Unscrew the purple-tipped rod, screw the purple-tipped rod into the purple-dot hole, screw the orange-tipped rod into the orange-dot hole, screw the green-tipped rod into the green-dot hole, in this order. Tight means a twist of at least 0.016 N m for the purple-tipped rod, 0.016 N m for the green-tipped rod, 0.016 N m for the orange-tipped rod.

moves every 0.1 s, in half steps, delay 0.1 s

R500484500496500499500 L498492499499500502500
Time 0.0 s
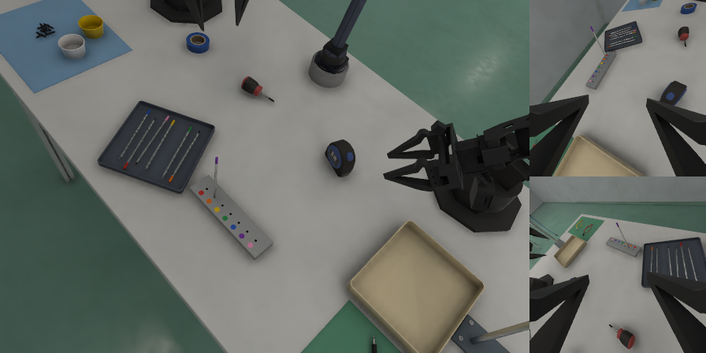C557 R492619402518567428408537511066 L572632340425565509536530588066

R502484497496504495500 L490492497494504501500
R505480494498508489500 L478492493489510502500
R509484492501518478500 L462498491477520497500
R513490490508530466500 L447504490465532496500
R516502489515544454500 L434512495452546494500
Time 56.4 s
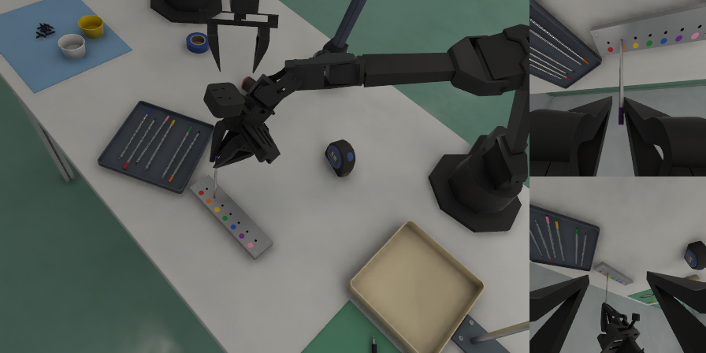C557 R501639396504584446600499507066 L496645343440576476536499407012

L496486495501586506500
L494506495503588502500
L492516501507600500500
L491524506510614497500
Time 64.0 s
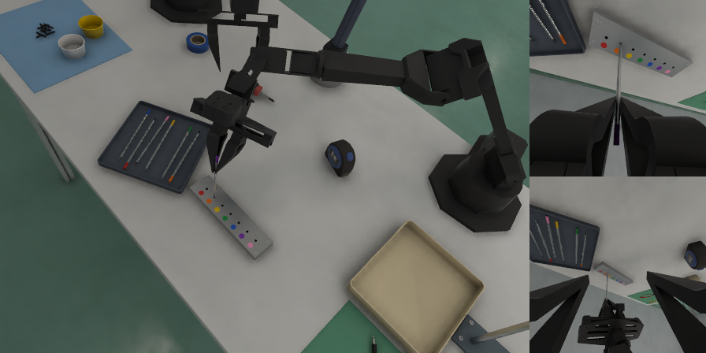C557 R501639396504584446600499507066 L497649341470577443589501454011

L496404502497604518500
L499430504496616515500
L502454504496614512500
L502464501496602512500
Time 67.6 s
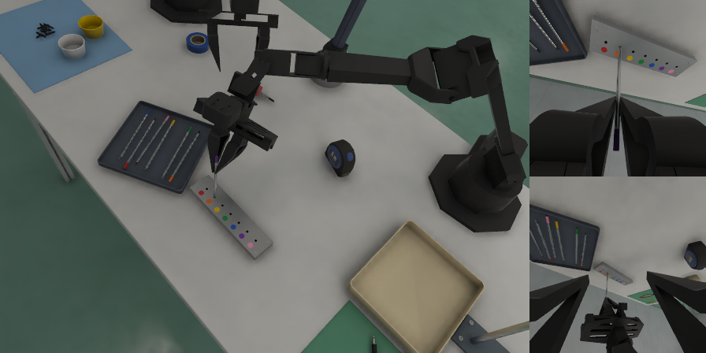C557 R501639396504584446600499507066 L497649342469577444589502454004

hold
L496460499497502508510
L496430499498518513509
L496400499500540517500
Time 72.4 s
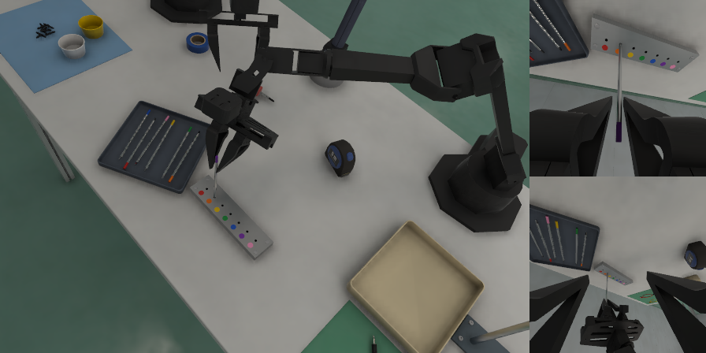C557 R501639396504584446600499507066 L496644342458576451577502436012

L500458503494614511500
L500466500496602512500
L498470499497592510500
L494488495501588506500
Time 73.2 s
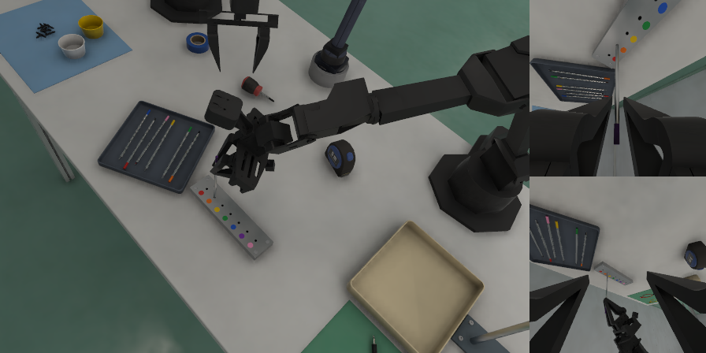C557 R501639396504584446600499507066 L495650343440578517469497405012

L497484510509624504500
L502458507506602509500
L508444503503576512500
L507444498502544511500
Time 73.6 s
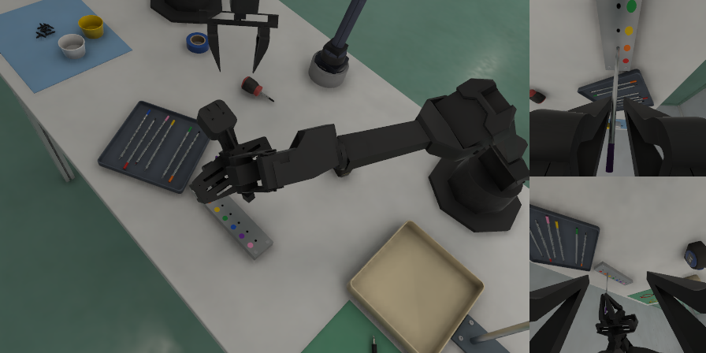C557 R501639396504584446600499507066 L495651345463577552419500441013

L504456498
hold
hold
L498456503498486509487
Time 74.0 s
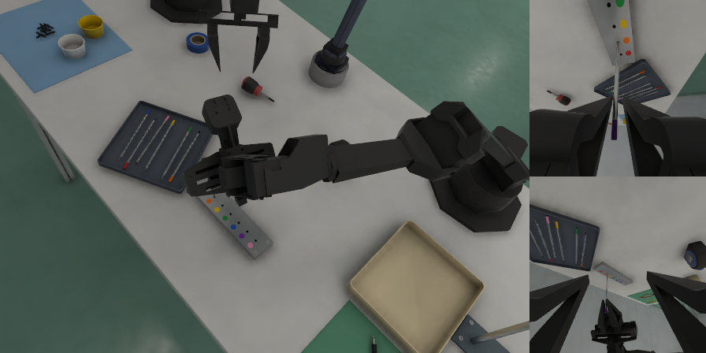C557 R501639396504584446600499507066 L496647345468576557412499453012

L496438505496468512500
L498426503498434513500
L494420498496404515500
L496422495498384516500
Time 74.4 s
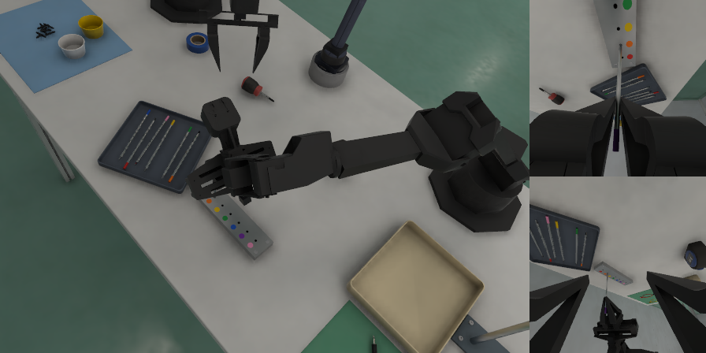C557 R501639396504584446600499507066 L496649345460577550423501436003

L498424493500376517500
L499424494498380519500
L501428496498390519500
L498446496496404515500
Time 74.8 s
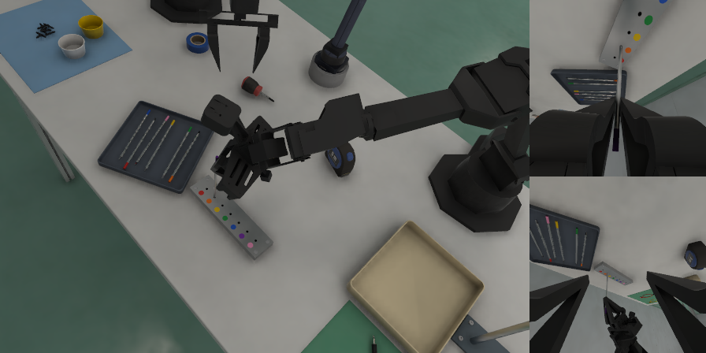C557 R501639396504584446600499507066 L495649344440578519473502404003

L495464496497412510500
L495468496497410508500
L495470496496404505500
L496470495495392504500
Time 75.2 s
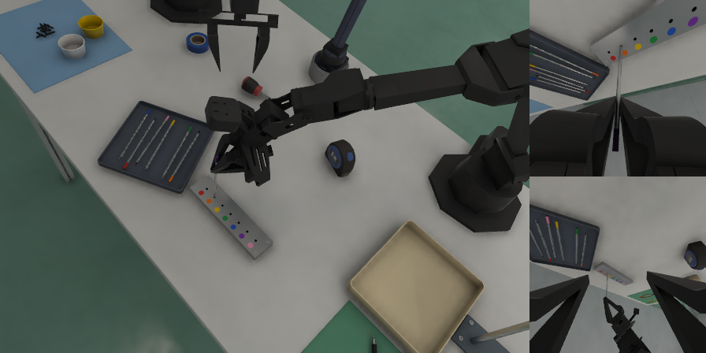C557 R501639396504584446600499507066 L495649342439577481534503406003

L498468493494384505500
L501466496494394505500
L502466497494412508500
L503466500495444506500
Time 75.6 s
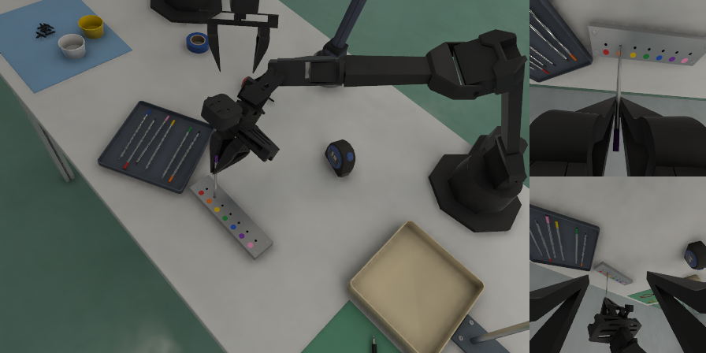C557 R501639396504584446600499507066 L496649341462577449581502442003

hold
hold
L499428502499514512510
L502398501498540516500
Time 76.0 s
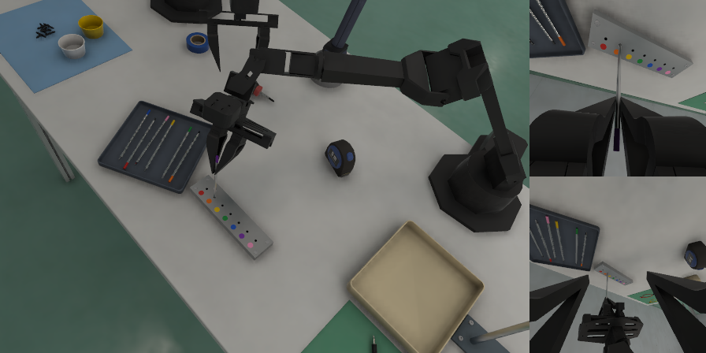C557 R501639396504584446600499507066 L497649341471577443590502457004

L499392504498576519500
L499400504498604519500
L499432504496616515500
L500458503494614511500
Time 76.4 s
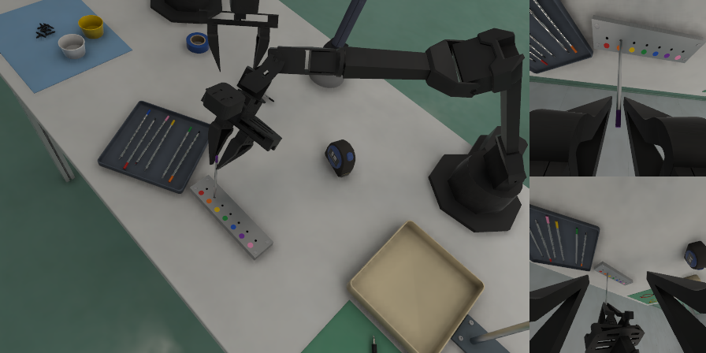C557 R501639396504584446600499507066 L496643343450576459565502424013

L500466500494602511500
L498470499497592510500
L496490499502588507500
L492508501504590501500
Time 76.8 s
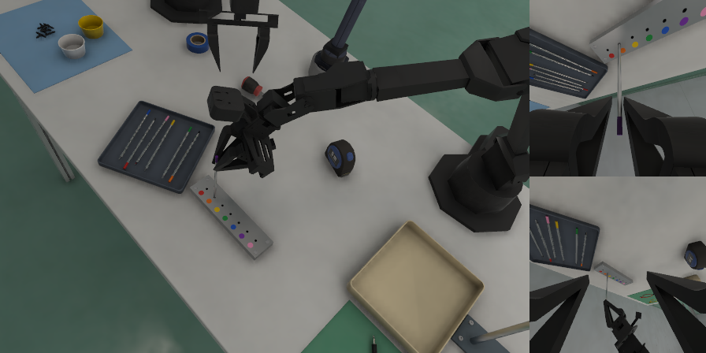C557 R501639396504584446600499507066 L496646343437577488517498401013

L490520503506602499500
L491528506508614496500
L496508509510624500500
L498484509511624506500
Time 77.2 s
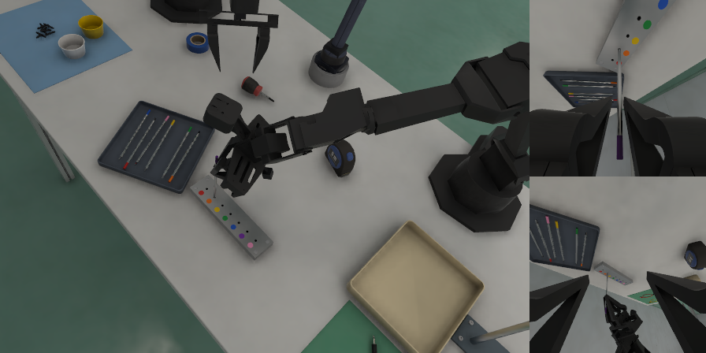C557 R501639396504584446600499507066 L496652344445579528454499411013

L504458505507602510500
L507444500503576512500
L508446499500544510500
hold
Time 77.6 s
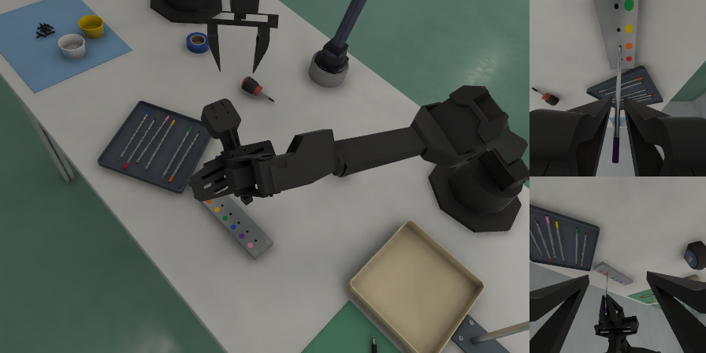C557 R501639396504584446600499507066 L496649345466576555415499448013

hold
hold
L496456502498488509487
L493436502497468510500
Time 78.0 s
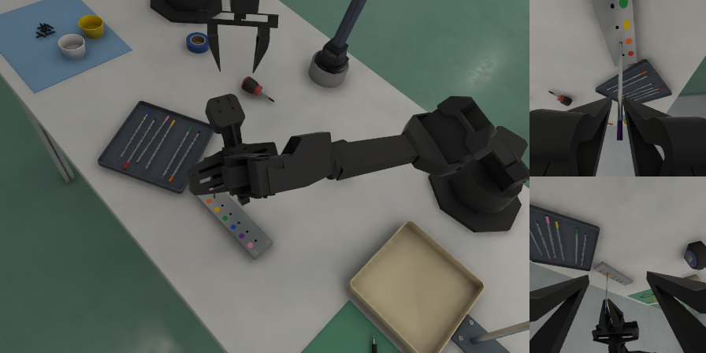C557 R501639396504584446600499507066 L497647345468576557412499453013

L492426501498434513500
L493424502498406513500
L496426499499386514500
L497428498500376517500
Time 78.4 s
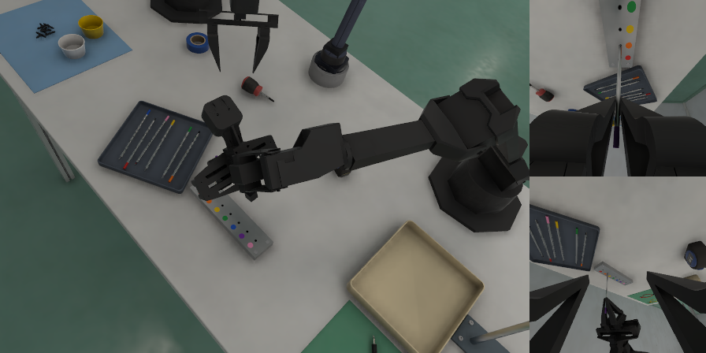C557 R501639396504584446600499507066 L496648344453577542434501425004

L498428496500382517500
L497432498500392517500
L496450499499404514500
L493468500497410510500
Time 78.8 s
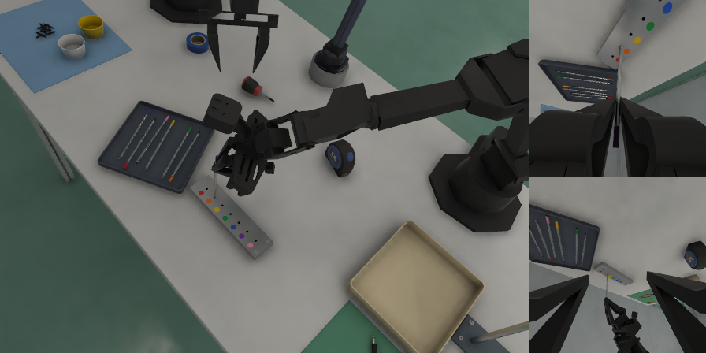C557 R501639396504584446600499507066 L496648343437577509488502401004

L493472500497410508500
L496472499495404506500
L495472496496392505500
L496470495494384505500
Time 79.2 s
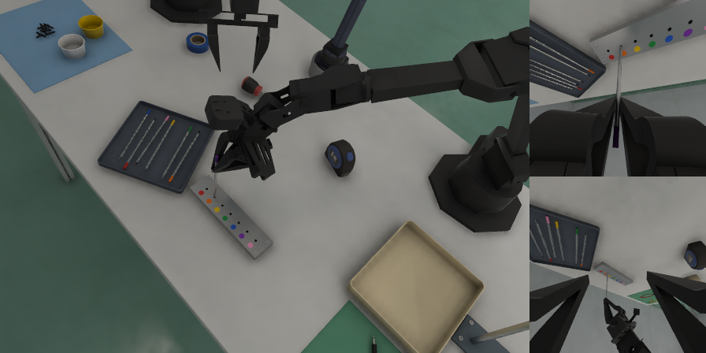C557 R501639396504584446600499507066 L496648342443577473547503412004

L499468494494392505500
L501468496492412507500
L500468497495444506500
hold
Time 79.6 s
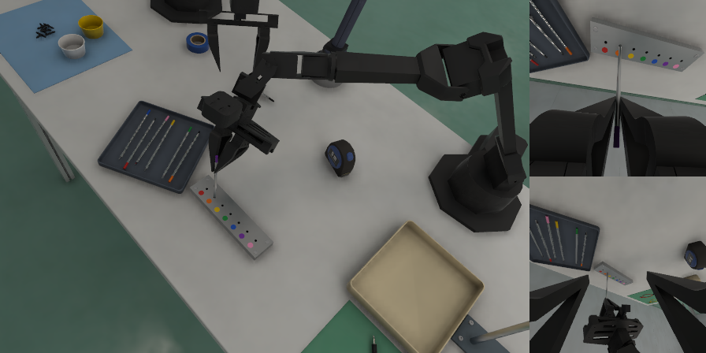C557 R501639396504584446600499507066 L496648342465577447585502447004

hold
L498430496498514513510
L499398492498540519509
L499396494498578519500
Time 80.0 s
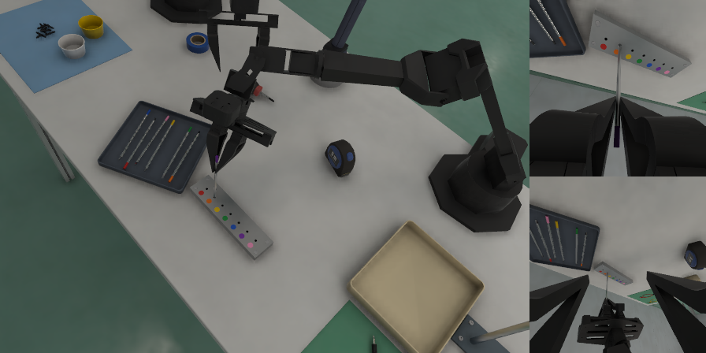C557 R501639396504584446600499507066 L497648341471577443590501457004

L498402499497604518500
L499432504495616514500
L500458507494614511500
L499468504496602512500
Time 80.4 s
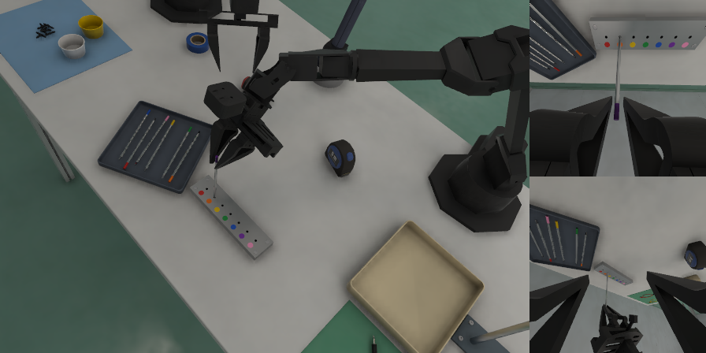C557 R501639396504584446600499507066 L496643342444576467551500414013

L500472500497592510500
L496490499501586506500
L491508498504590501500
L488518503507602498500
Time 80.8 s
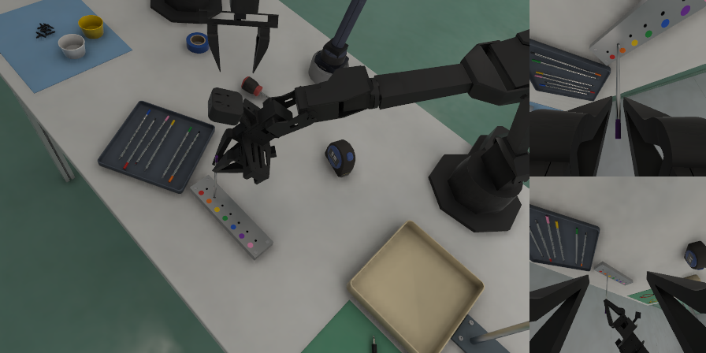C557 R501639396504584446600499507066 L496646343436577499498497400013

L487524508510616497500
L492506511510624500500
L497484510509624504500
L504462508506602509500
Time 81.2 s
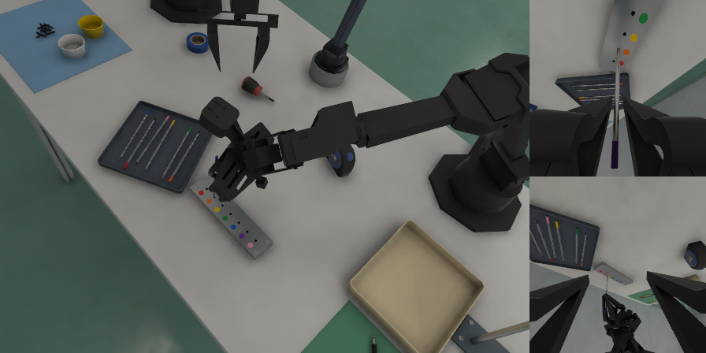C557 R501639396504584446600499507066 L495652344451578538439500421013

L509446504503576512500
L508448503502544511500
hold
hold
